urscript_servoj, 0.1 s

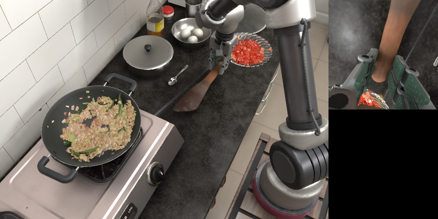R joints 38 29 113 0 37 -122, 625 -448 63, 2 -1 -100, 99 -10 2, 30. Camera 365 432 941, 30 -53 -79, -87 -49 -1
servoj([0.6549, 0.5091, 1.9651, -0.0029, 0.6438, -2.1214])
rq_move(187)

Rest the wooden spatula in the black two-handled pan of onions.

servoj([0.6544, 0.4904, 1.9601, -0.0001, 0.6680, -2.1230])
rq_move(208)
